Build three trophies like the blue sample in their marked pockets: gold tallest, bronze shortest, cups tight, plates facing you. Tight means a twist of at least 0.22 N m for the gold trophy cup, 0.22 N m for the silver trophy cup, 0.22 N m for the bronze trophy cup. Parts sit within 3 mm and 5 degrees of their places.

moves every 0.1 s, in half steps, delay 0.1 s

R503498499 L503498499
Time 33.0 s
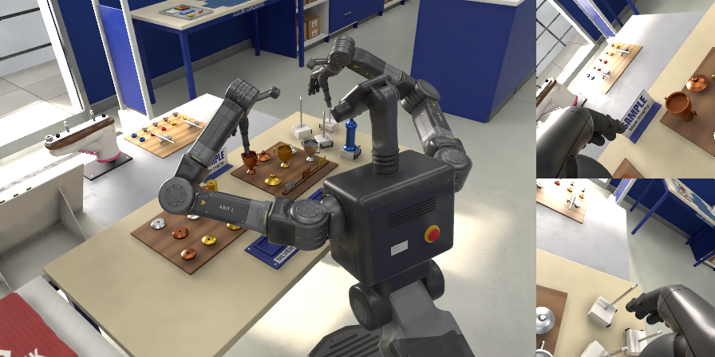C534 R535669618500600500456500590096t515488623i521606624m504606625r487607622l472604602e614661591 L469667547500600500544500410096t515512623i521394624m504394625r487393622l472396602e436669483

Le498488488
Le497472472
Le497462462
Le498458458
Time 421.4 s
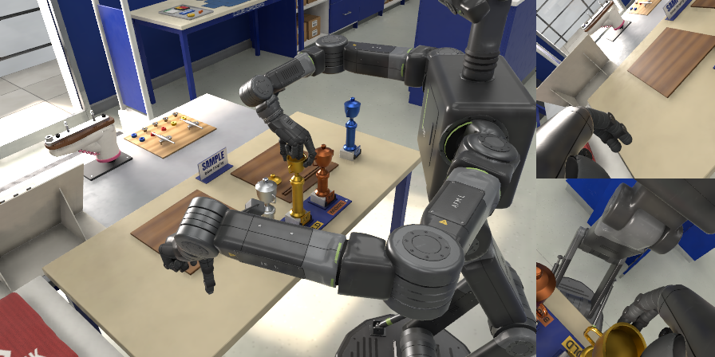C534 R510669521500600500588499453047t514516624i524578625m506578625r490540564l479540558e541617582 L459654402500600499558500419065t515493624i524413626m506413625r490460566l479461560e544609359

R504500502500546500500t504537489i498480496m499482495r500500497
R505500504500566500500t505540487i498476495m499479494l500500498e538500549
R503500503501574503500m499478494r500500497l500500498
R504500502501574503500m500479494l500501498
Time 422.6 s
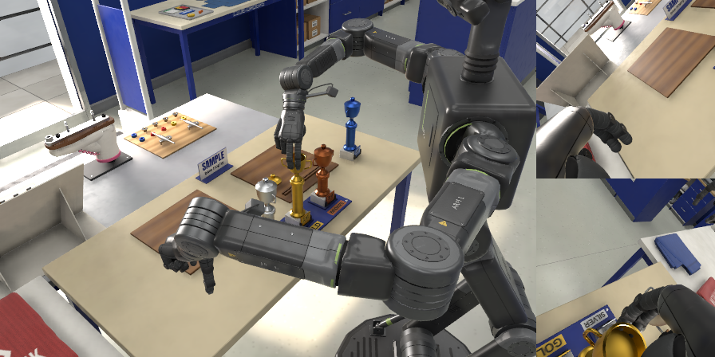C534 R510669521500600500471500404045t513517624i525576625m506577625r490542556l478541552e563613604 L459654402500600499558500419065t515493624i524413626m506413625r490460566l479461560e544609359

R503502503500576500500
R503502503502576501500t510537488i497480495m499482494r500501500e506478502
R502502505502576501500
R500502504502564501500t514536489m499481495
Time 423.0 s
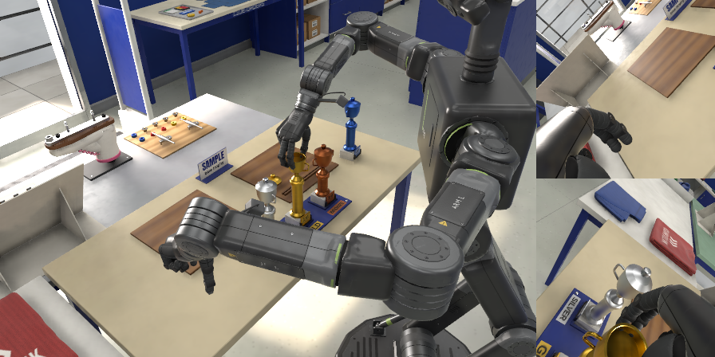C534 R510669521500600499427500432045t509517624i525576625m507578625r490542556l478542551e566609606 L459654402500600499558500419065t515493624i524413626m506413625r490460566l479461560e544609359

R500500504502546501500
R500500504503532499500t517537489
R500500504501530498500
R504498502500492500500t519537488
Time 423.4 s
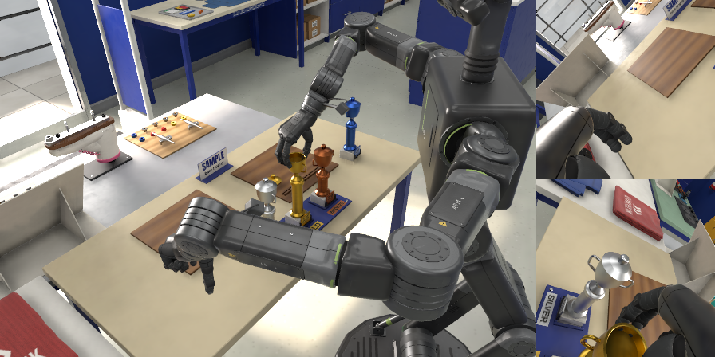C534 R510669521499600499411499455045t508517624i526575625m507577625r490543556l478542551e564609605 L459654402500600499558499419065t515493624i524413626m506413625r490460566l479461559e544609359

hold
hold
R502498501500502500500
hold
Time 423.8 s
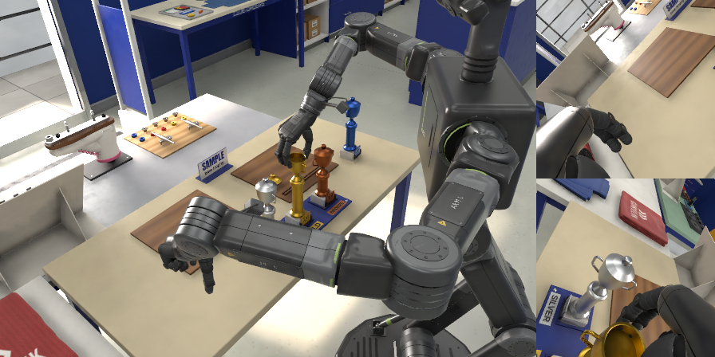C534 R510669521499600499414499449045t513516624i525576625m507577625r490543556l478542551e565609605 L459654403500600499558499418065t515493624i524413626m506413625r490460566l479461560e544609359

Rt508520497i497490499m499491498
R504496502t499500500i501500500m500500501
Rt500499500i500501500m500501500
Rt500499500i500501500m500501500
Rt501499500i500502500m500502500
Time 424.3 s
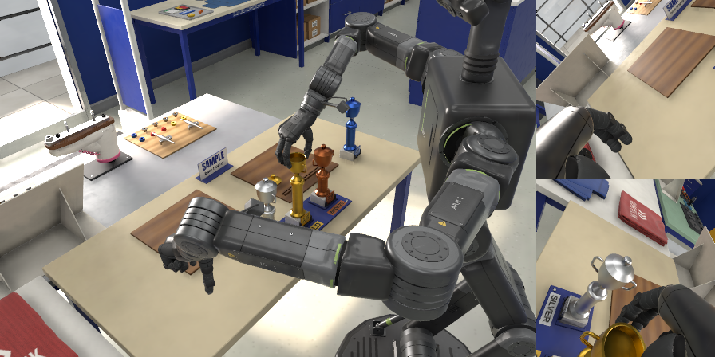C534 R510668521499600499414499449050t512514624i526578625m506579626r490543556l478542551e565609605 L459654402500600499558499419065t515493624i524413626m506413625r490460566l479461560e544609359

Rt501498500i500502500m500502500
Rt502492499i499509499m500508499r500499502l501498502
Rt502492500i499509500m500510500r500498506l500499503
Rt501495500i498506500m500506500r500499505l501498505
